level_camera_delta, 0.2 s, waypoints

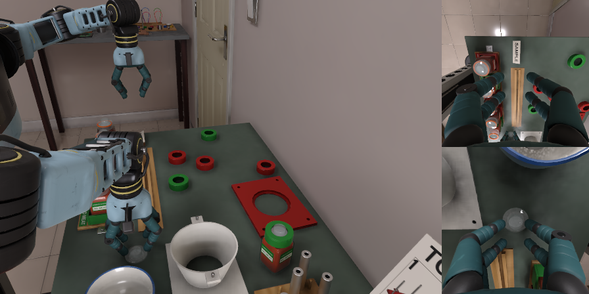R -169 513 481, 0 100 0, -97 0 -24, 29, tips 19 -23 131, 19 22 131, -19 23 131, -19 -23 131. L -256 350 917, 0 100 0, 97 0 25, 34, tips 19 25 131, 19 -25 131, -19 -25 131, -19 25 131. Base. Camera 538, 1 51 86, 100 -2 0

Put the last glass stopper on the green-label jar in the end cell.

R500504500500499500501t500500500i500500500m500500500r500500500 L500500500500500500501t500500500m500500500r500500500 B500500500
